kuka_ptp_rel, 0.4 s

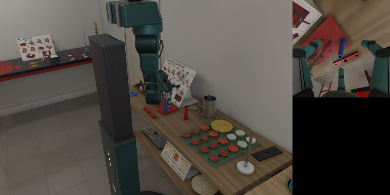R joints -52 12 89 -18 -61 -146, 374 342 110, 2 10 -99, -92 -40 -6, 115, tips 0 -66 153, 57 33 152, -57 33 152. Torso joints 812. Base. Camera -398 -912 906, 39 79 -46, 88 -47 -5

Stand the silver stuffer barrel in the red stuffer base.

PTP_REL {A1 3.01, A2 1.62, A3 8.38, A4 1.62, A5 -9.80, A6 -4.02}
GRIP(116.2)
